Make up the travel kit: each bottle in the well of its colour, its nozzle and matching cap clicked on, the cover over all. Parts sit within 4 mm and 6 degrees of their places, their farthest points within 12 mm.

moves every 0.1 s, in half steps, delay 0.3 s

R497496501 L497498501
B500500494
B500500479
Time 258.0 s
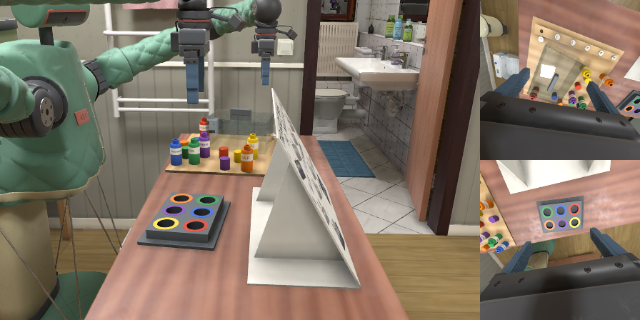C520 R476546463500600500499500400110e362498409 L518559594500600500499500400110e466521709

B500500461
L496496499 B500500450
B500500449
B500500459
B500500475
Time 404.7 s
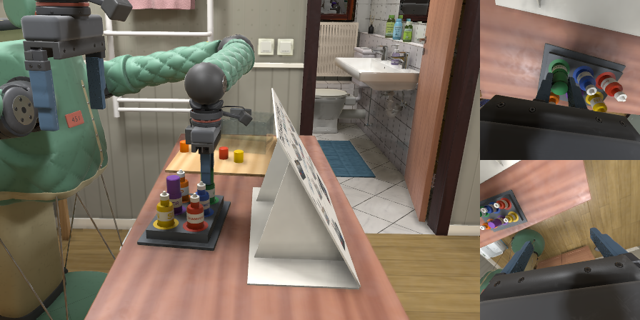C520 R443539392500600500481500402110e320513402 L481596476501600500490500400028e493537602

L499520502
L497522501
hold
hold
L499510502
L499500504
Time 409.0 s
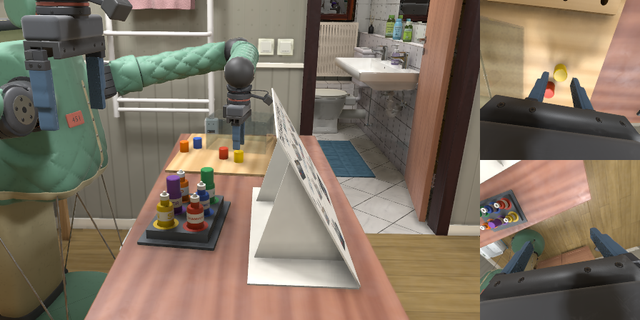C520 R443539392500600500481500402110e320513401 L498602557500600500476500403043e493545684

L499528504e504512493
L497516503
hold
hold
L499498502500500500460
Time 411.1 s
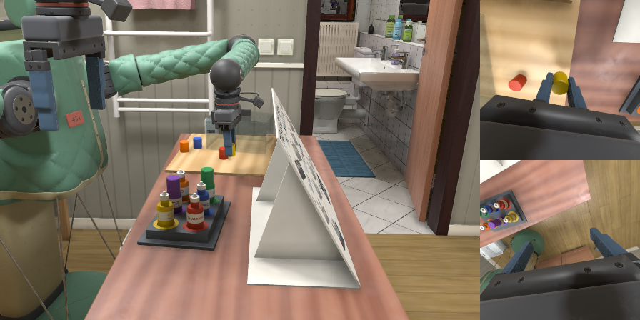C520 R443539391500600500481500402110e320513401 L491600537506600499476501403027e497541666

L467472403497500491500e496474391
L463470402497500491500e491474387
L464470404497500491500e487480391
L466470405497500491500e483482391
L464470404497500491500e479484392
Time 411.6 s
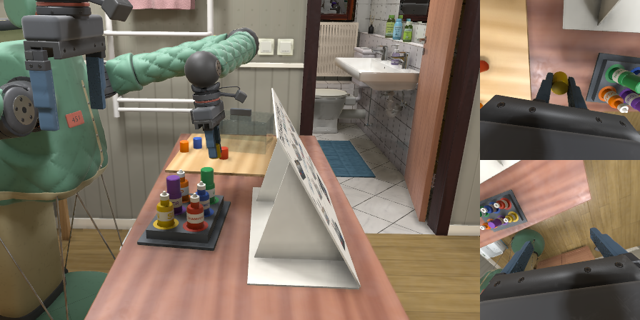C520 R443539392500600500481500402110e320513401 L482593511514599497477500403027e498534639

L462470403497500491500e473484390
L464470404497500491500e470486393
L465470400497500491500e464486391
L465476402497500491500e461490395
L465478402497500491500e456492395
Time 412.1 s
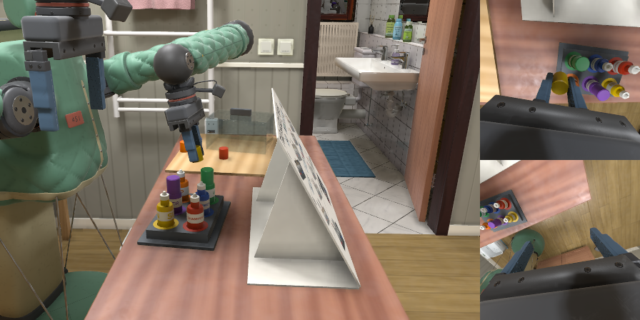C520 R443539392500600500481500402110e320513402 L473586485522597495477501403027e492527613

L464484404497500491500e454498397
L467494409497502491500e453504400
L472510426496502492500e462514418
L481522450496500494500e472520436
L488526473
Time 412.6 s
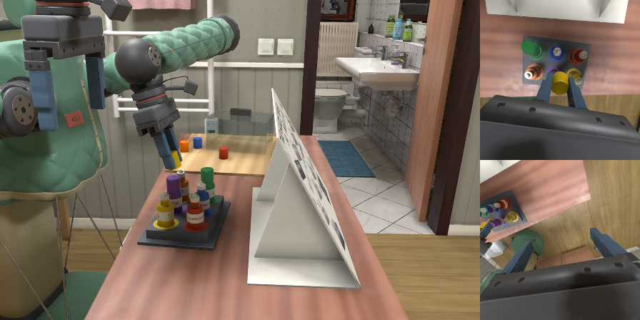C520 R443539391500600500481500402110e320513402 L465581461529595494477501403027e481522586

L494524492
L497514501
hold
hold
hold
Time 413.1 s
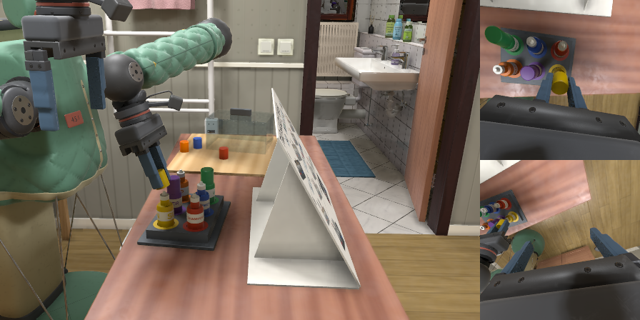C520 R443539392500600500481500402110e320512402 L460587448533594492477500403027e476524574

hold
hold
hold
L499494504
hold
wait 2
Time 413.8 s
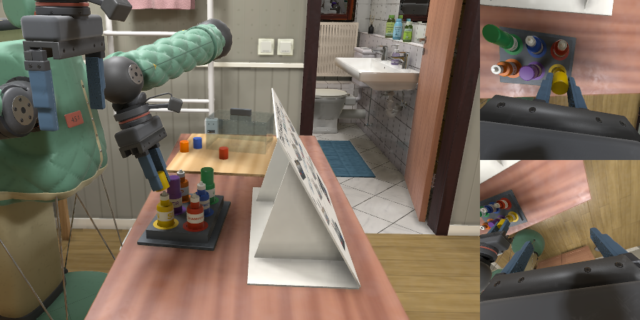C520 R443539392500600500481500402110e320512402 L460588448533594492477500403027e476525574

L497506501
L497512503
L497512503
L499506502
L504502501
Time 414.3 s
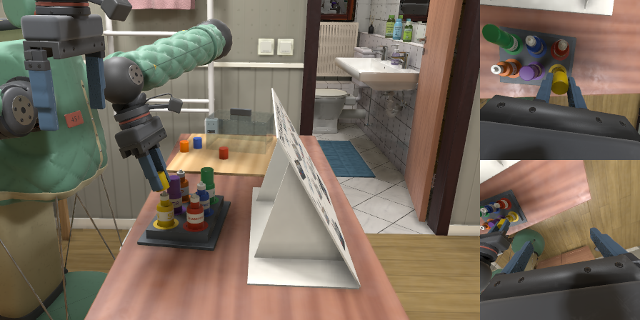C520 R443539392500600500481500402110e320512402 L460589448533594492477500403027e476525574

L506498500501500503500
L506498502504500512500
L501500503507500523500
L501502503507500530500
L499502502506500532500e506546487
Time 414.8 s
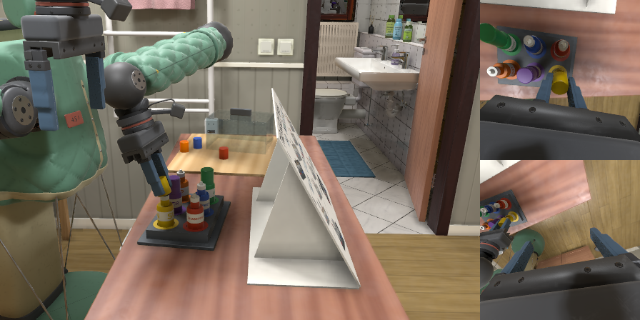C520 R443539392500600500481500402110e320512402 L461590448531595493477500403027e477527574

L499502502506500532500
L497502503506500527500
L497500503505500518500
L497498501
hold
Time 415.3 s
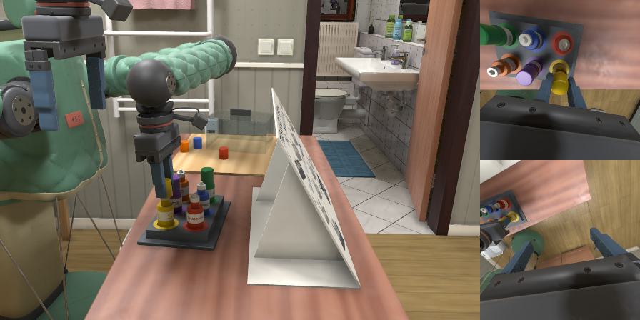C520 R443539392500600500481500402110e320513402 L462592448505600499477500403027e479536574

hold
L499506504
L499516504
L499520504
L497514501
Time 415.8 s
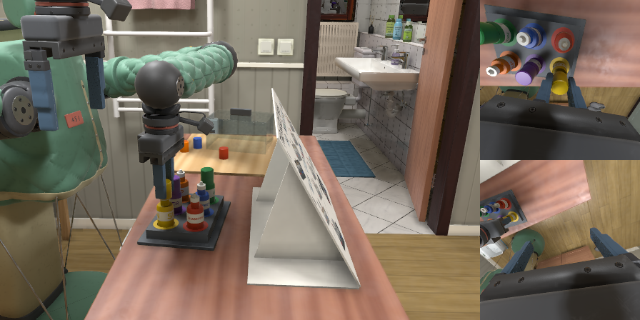C520 R443539392500600500481500402110e320513402 L461592448500600501477501403027e480540573

L497510501
L497512501
L499516502
L499520502
L497522501
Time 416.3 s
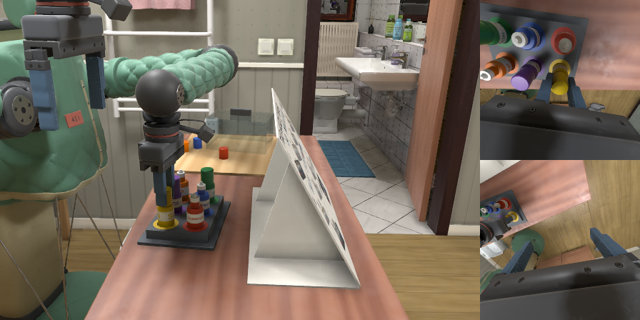C520 R443539392500600500481500402110e320513402 L461596448500600501477501403027e480542573

L497522501
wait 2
L497510501
L497500501
L497498503
L497498503498500499513
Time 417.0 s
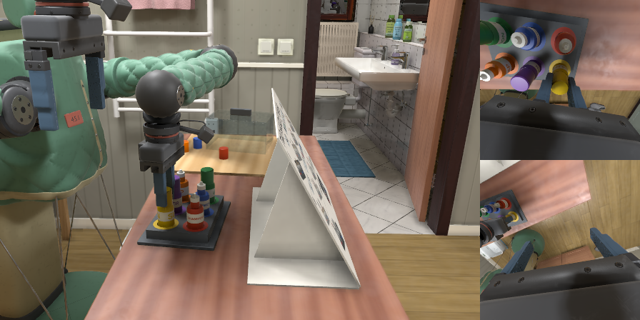C520 R443539392500600500481500402110e320513401 L461596448500600500477500403027e480543573

hold
hold
hold
L499494502e492500485
L499478502
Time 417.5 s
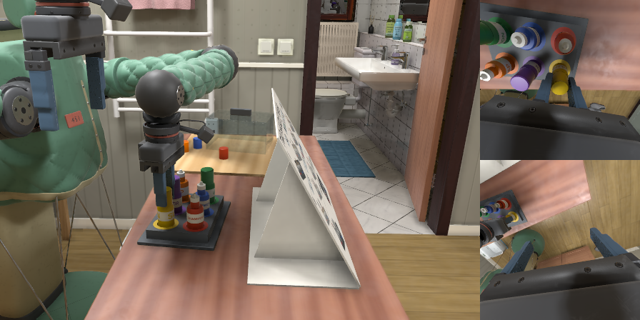C520 R443539392500600500481500402110e320513402 L461596448500600501477500403039e481543573

L497462503
L496450505
L498448512
L498456533
L496468558e516486535
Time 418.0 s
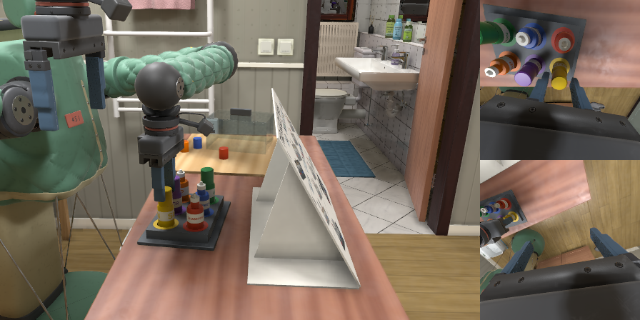C520 R443539392500600500481500402110e320513402 L461592448500600500477500403040e480540573

L496480583e528488557
L494488601500500500503e536496577
L491498611e538506582
L490504613e536510583
L492508613e533510586
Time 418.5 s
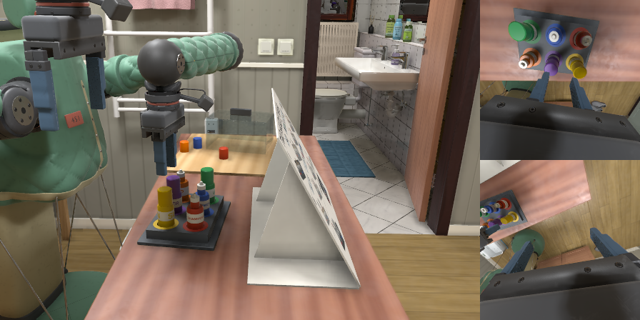C520 R443539392500600500481500402110e320513402 L461583461500600500477500403040e484534583

L492510613e528512587
L492512615e526514588
L490512613e522516587
L490510613e519514590
L492512613e514516591
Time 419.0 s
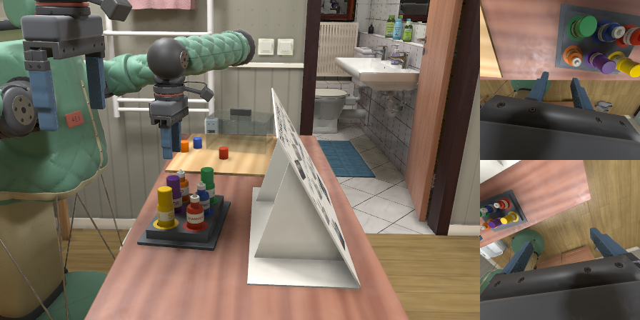C520 R443539392500600500481500402110e320513401 L459585490500600500477500403043e494534609

L493512611e511516594
L493512611e507516595
L490510613
L492510613
L492510613
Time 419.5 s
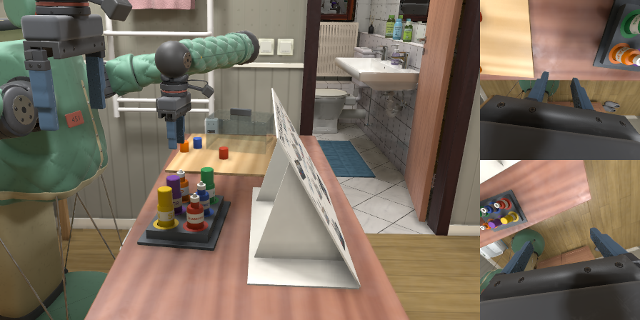C520 R443539392500600500481500402110e320513401 L457589519500600500477500403043e498536636

L493512611
L492514613
L491514611e478518604
L490516613e472518611
L492518609
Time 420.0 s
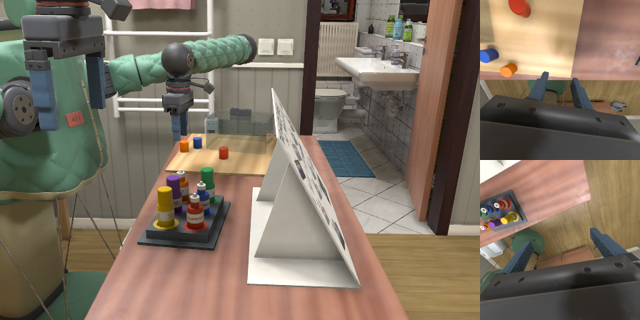C520 R443539392500600500481500402110e320513401 L456593549500600500477500403043e497540665

L495522593
L496524577
L495522547
L496520524
L498512508
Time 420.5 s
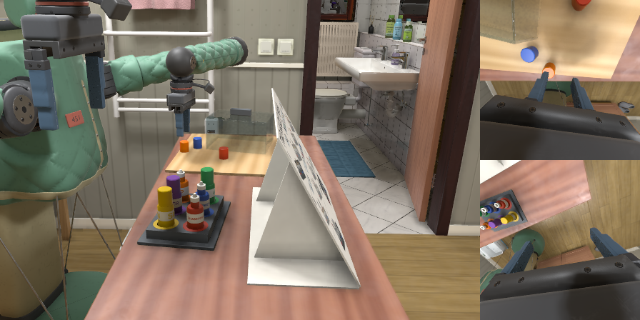C520 R443539392500600500481500402110e320513401 L454598575500600500477500403043e490545694

hold
hold
hold
L499514504
L499530504
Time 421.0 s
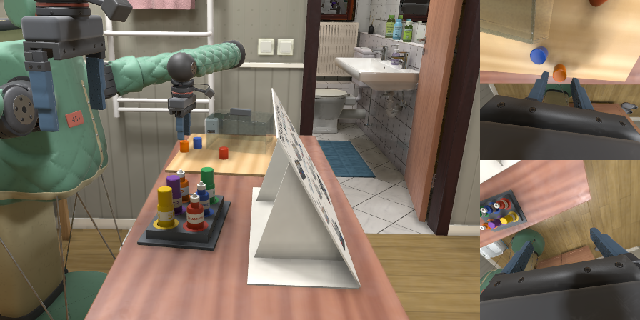C520 R443539391500600500481500402110e320513401 L454602580500600500477500403043e487549701

L499540502
L499538502
L499530502
L497518501
L497506501
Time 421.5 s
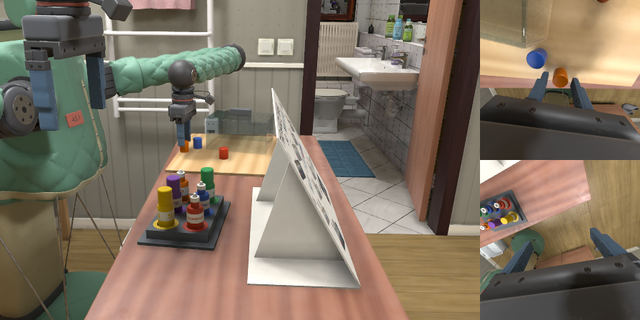C520 R443539392500600500481500402110e320513401 L454608580500600500477500403043e488552701

hold
hold
L499496502498500499460
L499496502498500499460
L499498504500500500460
L497498503500500500467
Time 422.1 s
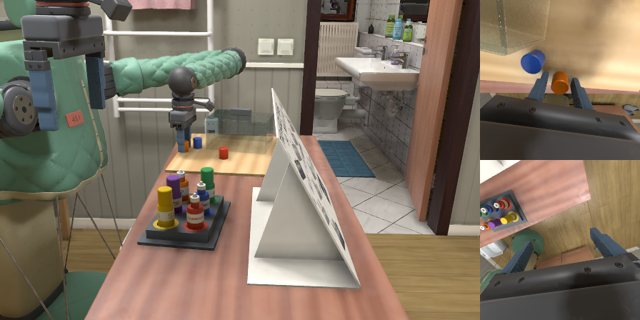C520 R443539392500600500481500402110e320513401 L454612580500600500477500403043e488556701

hold
hold
L501490498e502490492
L500474494501500498500
L500460473499500496500
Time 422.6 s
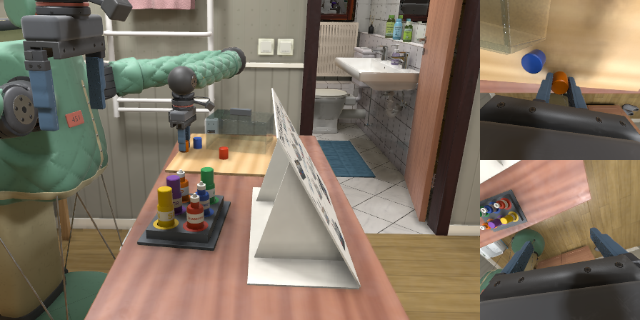C520 R443539392500600500481500402110e320513401 L454612580500600500477500403028e488556701

L503452446499500496500
L508452418498500493500
L508458404497500491500
L509464396497500489500
L508466393497500489500e525464378
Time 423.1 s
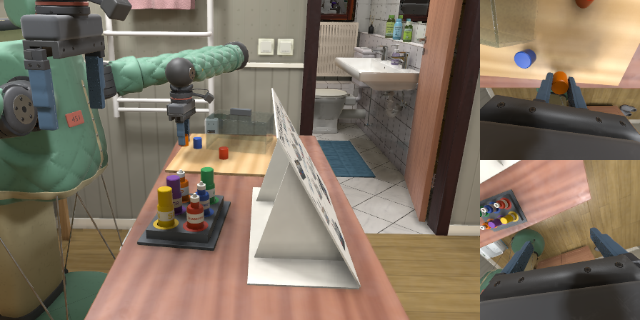C520 R443539392500600500481500402110e320513401 L455604572503600500477500403028e490550694

L508472393496500488500e519468384
L511472390496500488500e513470382
L510474394496502488500
L510474392496502488500
L510474392496500488500
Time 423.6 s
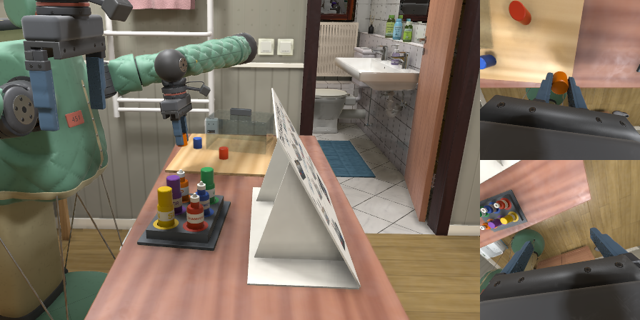C520 R443539391500600500481500402110e320513401 L458595543512599498477501403028e497540664

L511474390496500488500
L509474389496500488500e488480389
L510476394495500490500e484480396
L510476392496500488500
L510480394497500489500
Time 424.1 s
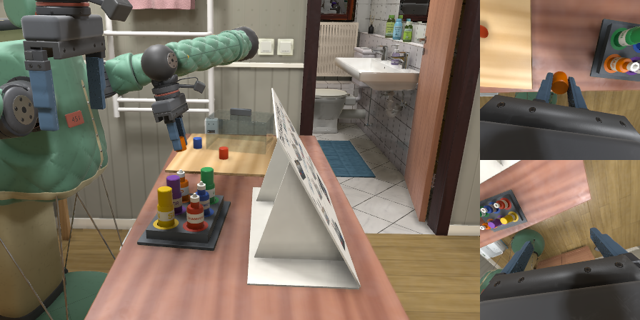C520 R443539391500600500481500402110e320513401 L461589514522597495476501403028e497533635

L509486402497500489500
L508494416497500491500
L506502443
L504510470497500497500
L501510490e496508480
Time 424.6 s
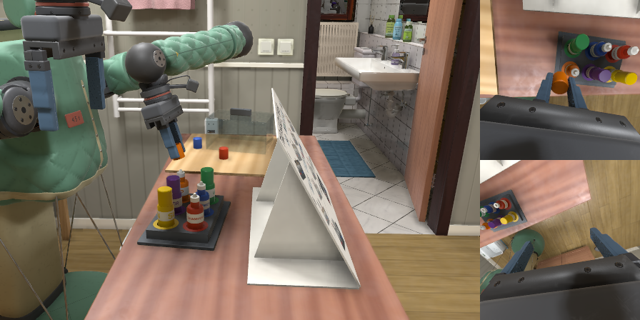C520 R443539391500600500481500402110e320513402 L463585486531595493477501403028e492528609

L500504500
hold
hold
hold
L497506501500502500500
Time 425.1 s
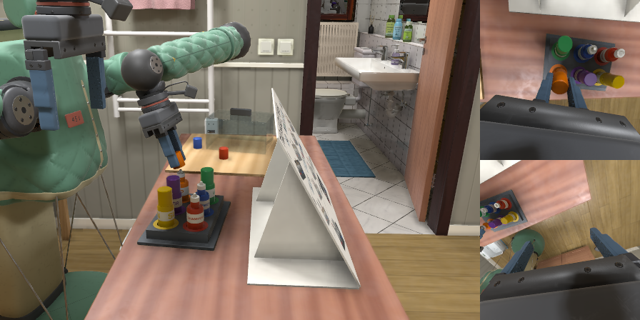C520 R443539392500600500481500402110e320513402 L464587479533594492477500403028e490528602

L497512501
L497512501
L499508502
L501504503
L506500502
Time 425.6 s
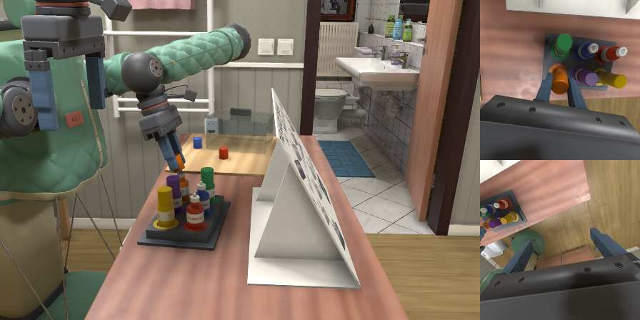C520 R443539392500600500481500402110e320513402 L464589479533594492476500403028e490529602

L506498502503500511500
L504500501505500523500
L501500503507500530500
L499500502506500532500
L499504502506500532500
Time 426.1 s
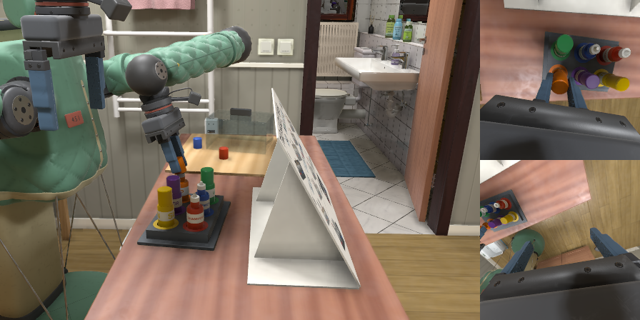C520 R443539392500600500481500402110e320513402 L465591479528596493476500403028e491531602

L497504501507500530500
L497500501505500518500
hold
hold
hold
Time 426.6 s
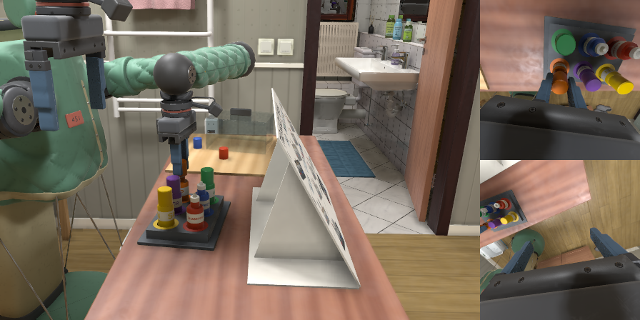C520 R443539392500600500481500402110e320513402 L465592478501600500476500403028e494542602

hold
L499508504e497504489
L499518504
L499518502
L499514502
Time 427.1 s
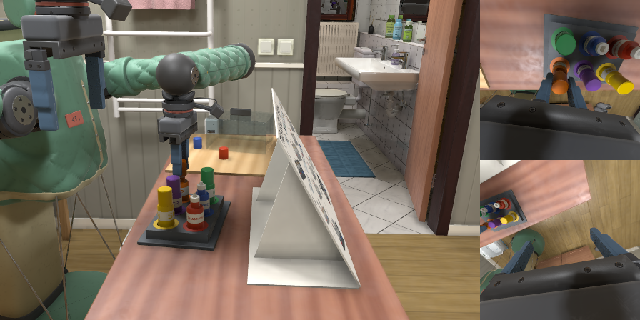C520 R443539392500600500481500402110e320513402 L465592479500600500476500403028e494543602

L497512501
L497514503
L497518501
L499522502
L499524502
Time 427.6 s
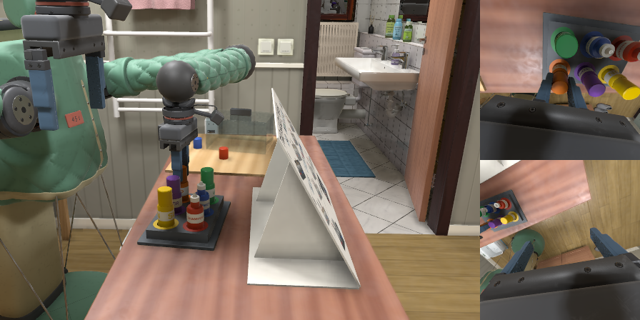C520 R443539392500600500481500402110e320513402 L465596479500600500476500403028e494544602

L499524502
hold
hold
L497512503
L497500503
L497498503
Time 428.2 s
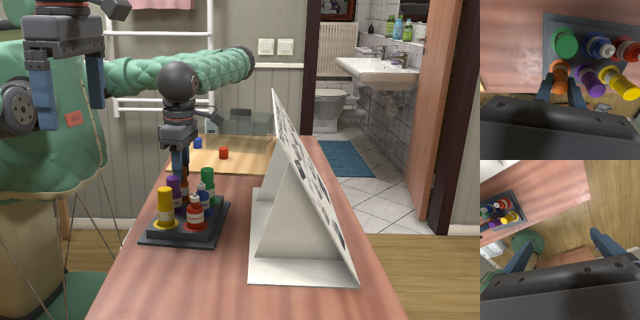C520 R443539392500600500481500402110e320513401 L465596479500600500476500403028e494545602

L497498503500500500512
hold
hold
hold
hold
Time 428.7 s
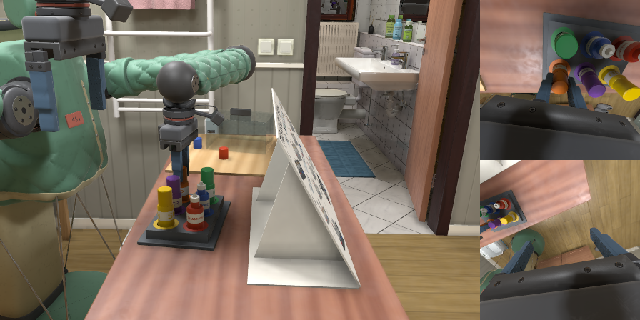C520 R443539391500600500481500402110e320513402 L465596479500600500476500403028e494545602

hold
hold
hold
L499494502
L499478502
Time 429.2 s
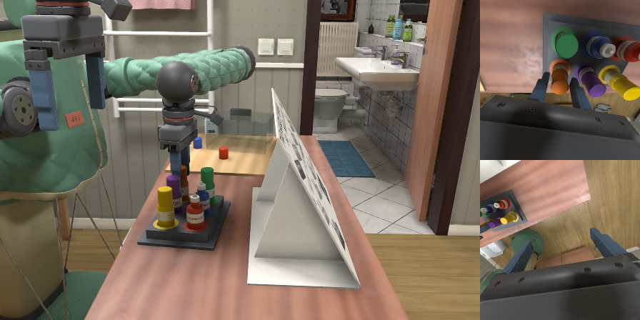C520 R443539392500600500481500402110e320513402 L465596479500600500476500403040e494545602

L499462504
L498450508498502499500
L501448517498504499500
L508458540500514500500e503484522
L514472566500522500503
L521486589500532500500
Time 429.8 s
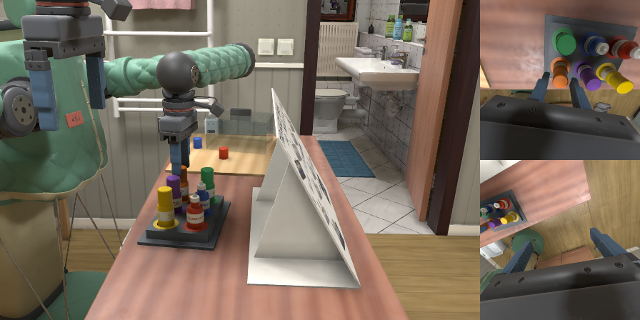C520 R443539391500600500481500402110e320513402 L465590479500600499476500403040e494542602

L523500602500536500500
L525508609502540501500
L525510611502540501500e516526594
L523510609502538501500e511520600
L523510609500538500500
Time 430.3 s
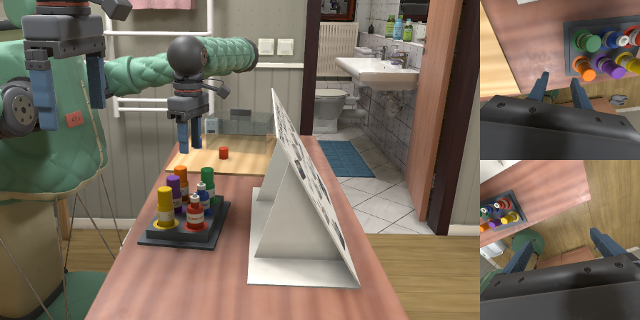C520 R443539392500600500481500402110e320513402 L470584497500600499455499411043e498541620

L523512609500538500500
L525512609502540501500
L525512609502540501500
L525514609502538501500
L525520609500538500500e483530604
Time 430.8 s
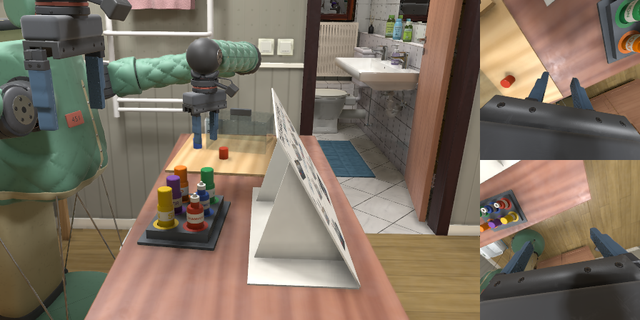C520 R443539392500600500481500402110e320513401 L477588525500600499426499432043e501548649

L525526605501538498500e479530603
L519534590503532499500e480534586
L514540574502526501500e482538568
L510536545502516501500e489532539
L504530520e497522516
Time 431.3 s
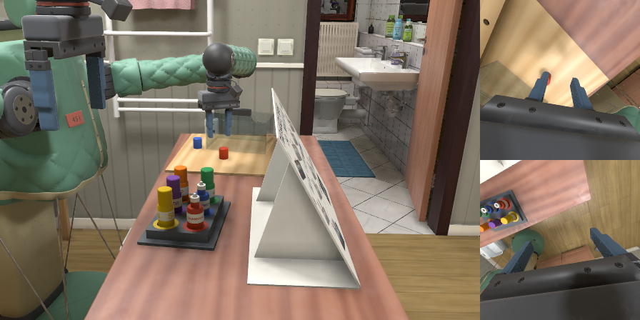C520 R443539392500600500481500402110e320513401 L484593554500600499407500463043e497555678

L501516504500502500500
hold
hold
hold
L497512503
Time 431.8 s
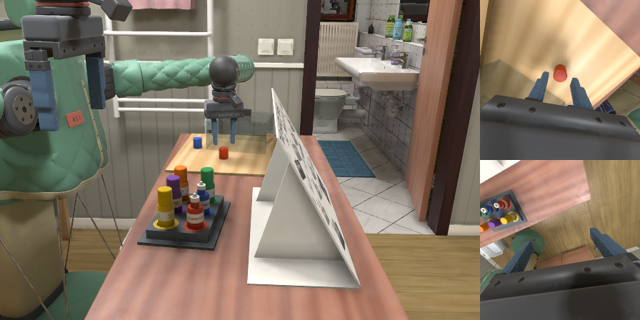C520 R443539391500600500481500402110e320514401 L486602564500600500403500476043e494562689

L497530503
L499540504
L499538502
L499528502
L497516501
